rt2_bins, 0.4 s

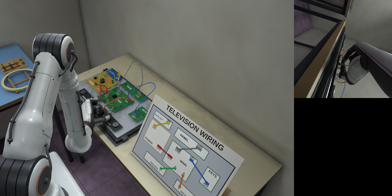R 507 379 57, 94 10 -33, -6 99 13, 0, tips 22 53 153, 28 77 157, 9 64 89, -14 61 80, -31 59 72. Base. Camera 87 -460 967, 46 58 -67, 78 -62 0

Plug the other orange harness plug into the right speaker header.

0 127 126 127 139 129 128 255 129 130 127 128 126 127 128 128 128 128 128 128 128 128 128 128 128 128
